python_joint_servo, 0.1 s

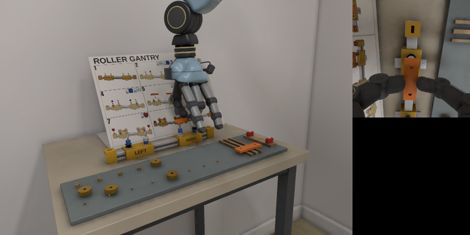R joints 48 59 23 77 -26 50 -148, 719 -458 76, 0 1 -100, -64 77 1, 14, tips 0 -21 158, 30 106 170, 0 17 160, -30 113 167. Torso joints 620. Camera 618 261 272, 18 -95 -26, -98 -17 -5
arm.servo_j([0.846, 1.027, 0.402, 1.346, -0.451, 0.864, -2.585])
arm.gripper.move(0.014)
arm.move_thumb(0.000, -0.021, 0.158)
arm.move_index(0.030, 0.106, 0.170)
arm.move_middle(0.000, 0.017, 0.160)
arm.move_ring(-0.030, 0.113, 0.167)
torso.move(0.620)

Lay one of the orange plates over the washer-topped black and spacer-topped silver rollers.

arm.servo_j([0.844, 1.036, 0.399, 1.345, -0.454, 0.855, -2.583])
arm.gripper.move(0.000)
arm.move_thumb(0.000, -0.018, 0.157)
arm.move_middle(0.000, 0.014, 0.158)
